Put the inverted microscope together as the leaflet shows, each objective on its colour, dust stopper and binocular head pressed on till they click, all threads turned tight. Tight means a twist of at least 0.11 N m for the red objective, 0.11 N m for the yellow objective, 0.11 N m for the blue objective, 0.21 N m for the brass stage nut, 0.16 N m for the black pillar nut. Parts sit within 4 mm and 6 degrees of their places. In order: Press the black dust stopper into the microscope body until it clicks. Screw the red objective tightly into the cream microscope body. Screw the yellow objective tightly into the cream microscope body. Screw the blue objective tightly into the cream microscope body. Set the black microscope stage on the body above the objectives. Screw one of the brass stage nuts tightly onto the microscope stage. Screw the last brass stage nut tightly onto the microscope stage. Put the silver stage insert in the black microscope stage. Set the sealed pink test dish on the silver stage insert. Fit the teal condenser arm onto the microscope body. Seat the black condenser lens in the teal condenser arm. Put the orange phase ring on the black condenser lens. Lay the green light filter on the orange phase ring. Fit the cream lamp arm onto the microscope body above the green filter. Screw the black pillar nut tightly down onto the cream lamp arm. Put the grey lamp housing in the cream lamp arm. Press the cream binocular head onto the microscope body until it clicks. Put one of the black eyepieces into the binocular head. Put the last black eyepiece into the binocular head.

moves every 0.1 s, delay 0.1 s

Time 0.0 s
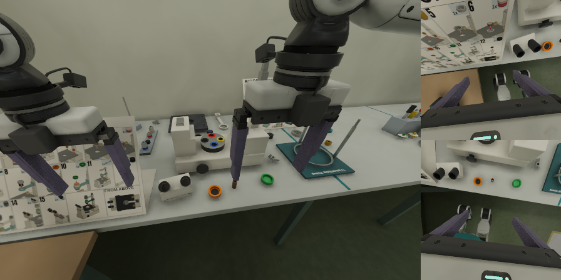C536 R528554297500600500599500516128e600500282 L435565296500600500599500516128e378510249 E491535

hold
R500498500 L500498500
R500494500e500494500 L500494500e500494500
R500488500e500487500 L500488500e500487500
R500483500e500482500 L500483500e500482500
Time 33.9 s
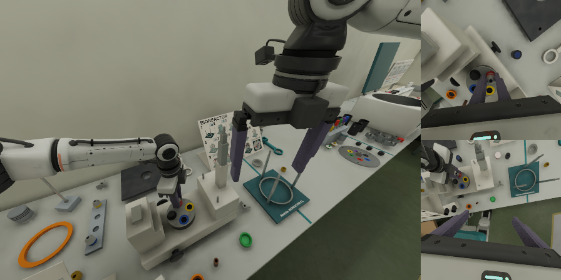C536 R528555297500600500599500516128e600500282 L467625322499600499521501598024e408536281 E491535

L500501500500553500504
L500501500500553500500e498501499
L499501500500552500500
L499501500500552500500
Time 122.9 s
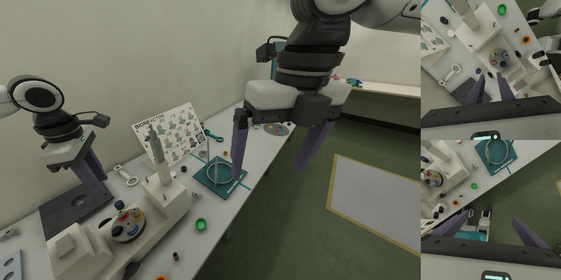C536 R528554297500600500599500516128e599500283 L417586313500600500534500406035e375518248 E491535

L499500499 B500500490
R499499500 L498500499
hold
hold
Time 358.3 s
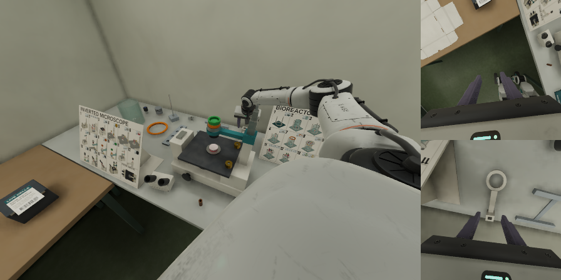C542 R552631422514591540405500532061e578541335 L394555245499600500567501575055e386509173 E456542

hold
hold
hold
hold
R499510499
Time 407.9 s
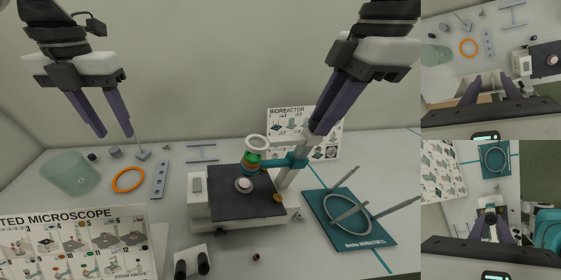C542 R561548313500600500478500403032e607487254 L440555314499600500600501503055e383509272 E502542

hold
R500499500500499500510
R500499500500495500506
R500499500500477500500
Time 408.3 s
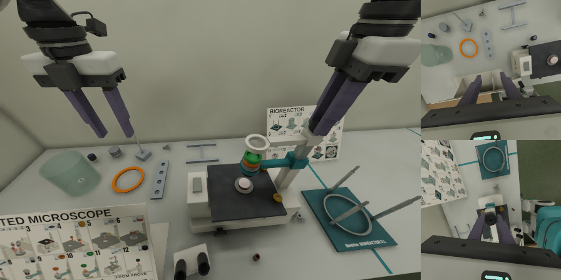C542 R561548313500600500476500403032e607487254 L440555314499600500600501503055e383509272 E502542

R500499500500458500500
R500500500500449500500e505509505
R500501500500447500500
R500500500500447500500
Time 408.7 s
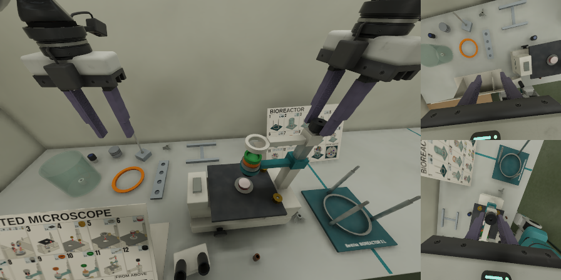C542 R561548313500600500530500404038e609491256 L440555314499600500600501503055e383509272 E502542

R500501500500448500500e503509505
R500501500500448500500
R500500500500447499500
R500500500500447499500e502507505
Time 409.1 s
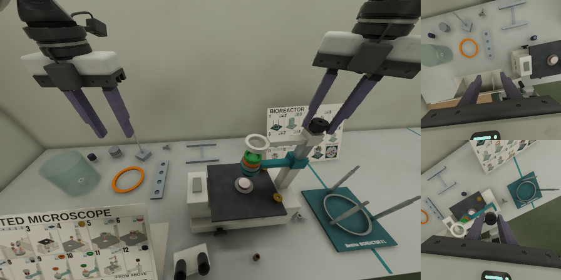C542 R561548313500600500590500456038e611495258 L440555314499600500600501503055e383509272 E502542

R500500500500448500500
R500500499500448500500
R500500500500447500500e501507504
R501500500500447500500
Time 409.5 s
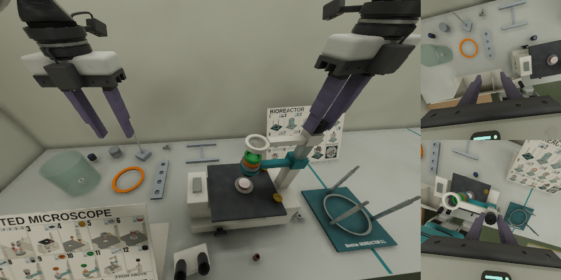C542 R561548313500600500594500535038e612499261 L440555315499600500600501503055e383509272 E502542

R500500500500448500500
R500501500500448499500e500506505
R500500500500447499500
R499499500500447500500
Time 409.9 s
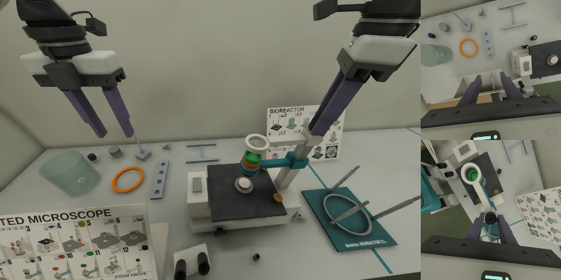C542 R561548313500600500530500595038e613503263 L440555314499600500600501503055e383509272 E502542

R500500500500448500500e501506504
R500501500500448500500e501502501
R500500500500447500500e500498499
R500500500500447500500
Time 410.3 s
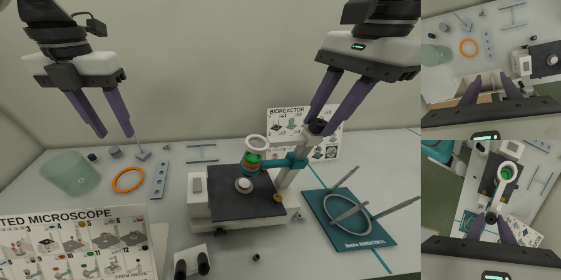C542 R561549313500600500461500592038e613505264 L440555314499600500600501503055e383509272 E502542

R500500500500447500500e500502501
R500500500500448500500e500498498
R500499500500448500500e500499499
R500500500500447500500
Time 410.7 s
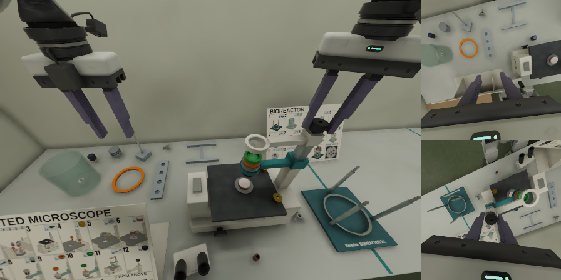C542 R561548313500600500406500535038e613505264 L440555314499600500600501503055e383509271 E502542

R500501500500451500487e500506504
R500501500500470500500
R500499500500494500500
R500499500500521500500
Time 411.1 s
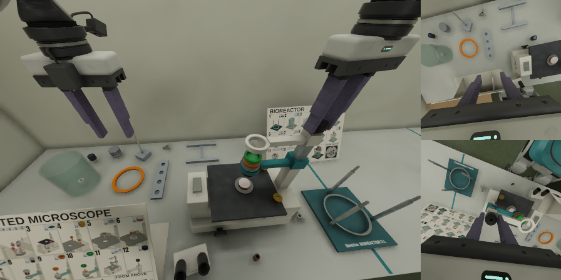C542 R561548313500600500405500470037e613507265 L440555314499600500600501503055e383509271 E502542

R501499500500543500500e500493496
R501499500500552500500
R501499500500553500492
R501499500500553500500e499491494
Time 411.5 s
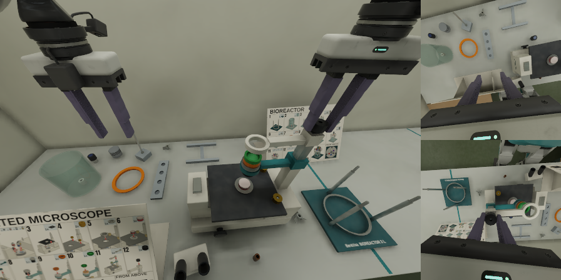C542 R561549313500600500402500522033e613505264 L440555314499600500600501503055e383509272 E502542

R501499500500553500500
R501499500500553500500
R501499500500553500500e499491495
R501499500500553500500
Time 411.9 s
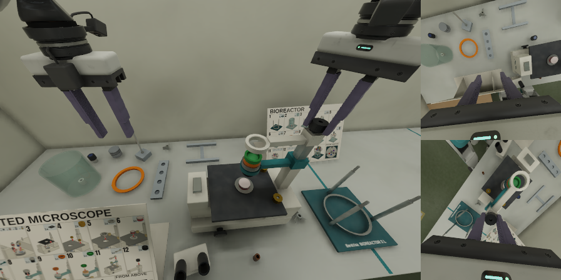C542 R561549313500600500457500590033e612501262 L440555314499600500600501503055e383509271 E502542

R501499500500553500500e498491494
R501499500500553500500
R501499500500553500500
R501499500500553500500e497490494
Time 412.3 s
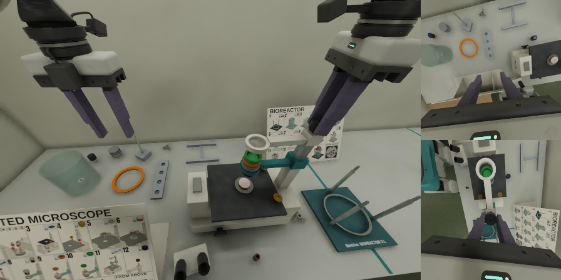C542 R561548313500600500527500596033e612498260 L440555314499600500600501503055e383509272 E502542

R501499500500553500500
R501499500500553500500e497489494
R501499500500553500500
R501499499500552500500e496490494
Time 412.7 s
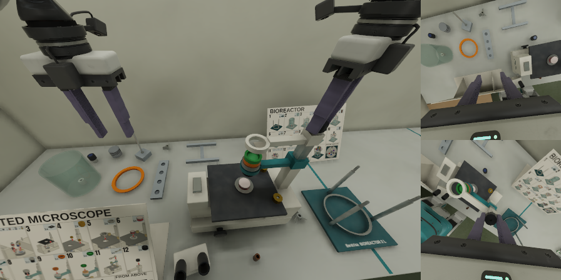C542 R561549313500600500588500547033e611494258 L440555314499600500600501503055e383509271 E502542

R501499499500552500500
R501499499500553500500e494489494
R501499499500553500500
R501499499500553500500e497495498
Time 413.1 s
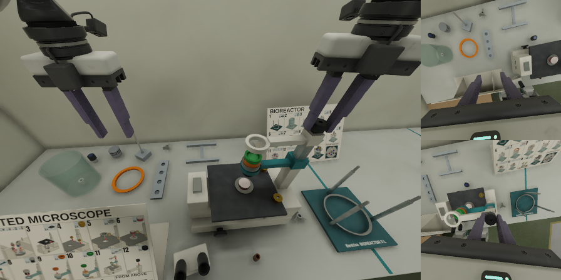C542 R561549313500600500595500468033e609490255 L440555314499600500600501503055e383509271 E502542

R501499499500553500500
R500499500500552500500e500500500
R500499500500552500500
R500498500500553500500e500500500
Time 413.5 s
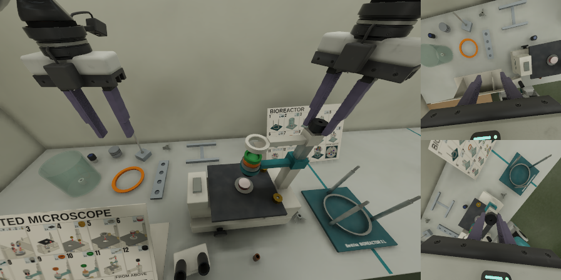C542 R561549313500600500542500409033e608488255 L440555314499600500600501503055e383509272 E502542

R500498500500549500500
R500498500500530500500
R500498500500510500500
hold
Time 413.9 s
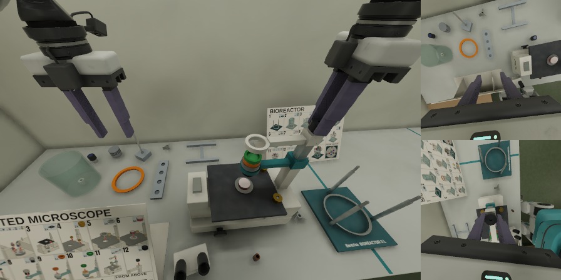C542 R561549313500600500478500402033e607487254 L440555314499600500600501503055e383509272 E502542

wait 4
R500497500
hold
hold
R500497500500500500510
R500497500500500500505
hold
hold
hold
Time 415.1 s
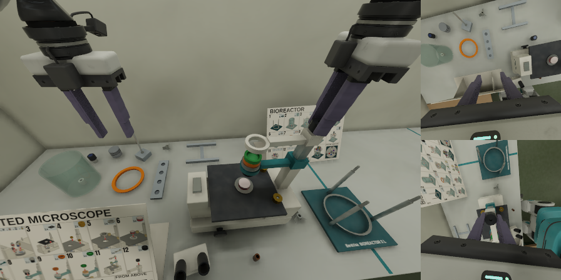C542 R561548313500600500477500403043e607487254 L440555314499600500600501503055e383509272 E502542

hold
hold
hold
R500501499500488500500
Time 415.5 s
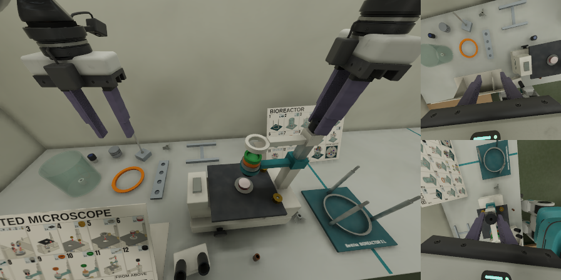C542 R561548313500600500477500403038e607487254 L440555314499600500600501503055e383509272 E502542

R500501500500467500500
R501500500500453500500
R500500500500448500500e505510505
R500500500500447500500
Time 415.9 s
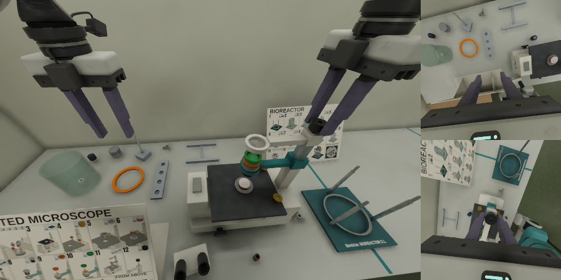C542 R561548313500600500529500404038e609491256 L440555314499600500600501503055e383509272 E502542

R500500500500447500500
R500500500500448500500e503508505
R500501500500448500500
R500500500500448499500
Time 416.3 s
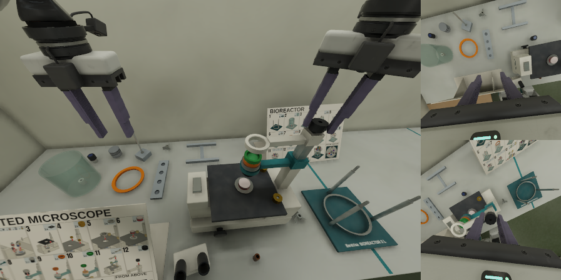C542 R561548313500600500590500456038e611495258 L440555314499600500600501503055e383509271 E502542

R500500500500448499500e501507505
R500500500500447500500
R500500500500447500500e502507504
R500500500500448500500
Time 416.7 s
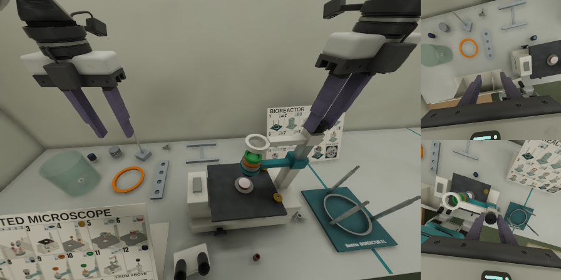C542 R561548313500600500594500535038e612499261 L440555314499600500600501503055e383509272 E502542

R500500500500448500500
R500500500500448500500e501506504
R500500500500447499500
R500500500500447499500
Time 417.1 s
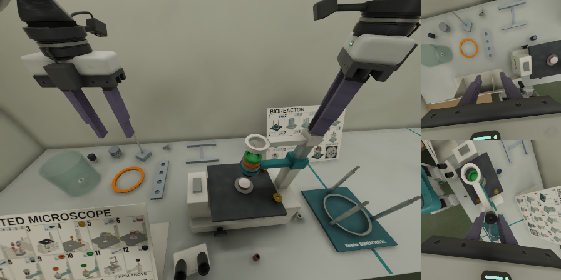C542 R561548313500600500540500592038e613502262 L440555314499600500600501503055e383509272 E502542

R500500500500448500500e501507504
R500500501500448500500
R500500500500447500500e500500500
R500500500500447500500e500497498
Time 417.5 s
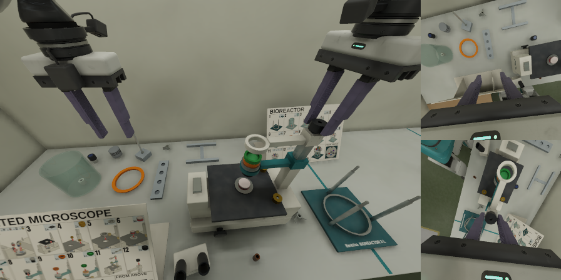C542 R561548313500600500461500592038e613506265 L440555314499600500600501503055e383509272 E502542

R500499500500448500500
R500500500500448500500e500498498
R500501500500448500500
R500500499500447500500e500502501
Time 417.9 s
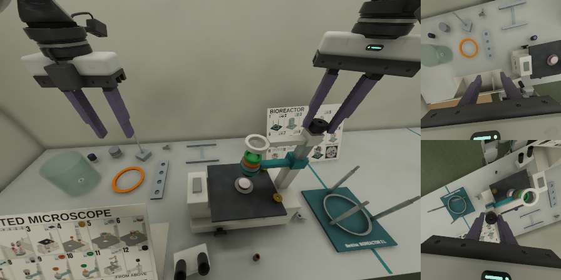C542 R561548313500600500404500526038e613505264 L440555314499600500600501503055e383509272 E502542

R500500500500447500500
R500500500500460500500
R500500500500481500500
hold
